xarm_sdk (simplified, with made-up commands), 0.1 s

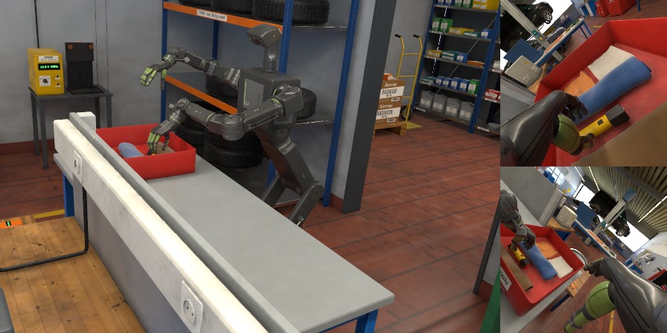R 439 -379 1134, 31 13 -94, 86 38 34, 96, tips 15 -12 123, 21 105 125, 3 107 125, -13 107 122, -28 104 102. L 546 -63 925, 7 0 -100, -100 0 -7, 38, tips 16 -21 124, 21 -74 125, 4 -73 125, -13 -74 121, -27 -76 109. Base. Camera 1360 1904 1670, -52 -78 -36, -84 53 8
right.set_servo_cartesian([438.6, -379.1, 1134.4, 160.3, 0.6, 113.8])
right.set_gripper_position(850)
right.move_thumb(14.8, -12.2, 122.9)
right.move_index(21.3, 104.8, 124.5)
right.move_middle(3.5, 106.6, 125.4)
right.move_ring(-12.6, 106.7, 121.7)
right.move_little(-28.0, 104.2, 102.3)
left.set_servo_cartesian([545.9, -62.6, 925.5, -176.0, -0.2, -89.9])
left.set_gripper_position(337)
left.move_thumb(15.6, -20.6, 123.8)
left.move_index(21.4, -73.9, 125.1)
left.move_middle(3.8, -73.4, 125.0)
left.move_ring(-12.6, -74.1, 121.4)
left.move_little(-27.0, -76.2, 109.1)
base.move(0.0, 0.0, 0.0)

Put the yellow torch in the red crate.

right.set_servo_cartesian([438.6, -379.2, 1134.4, 160.3, 0.5, 113.8])
right.move_thumb(14.8, -12.3, 123.3)
right.move_index(21.3, 106.0, 124.4)
right.move_middle(3.5, 106.8, 125.4)
right.move_little(-27.9, 104.5, 102.4)
left.set_servo_cartesian([543.9, -56.9, 948.4, -175.4, 0.1, -90.9])
left.set_gripper_position(374)
left.move_thumb(15.0, -17.0, 123.8)
left.move_index(21.4, -76.4, 125.1)
left.move_middle(3.8, -76.6, 125.0)
left.move_ring(-12.6, -77.2, 121.4)
left.move_little(-27.6, -78.8, 109.1)
base.move(0.0, 0.1, 0.0)
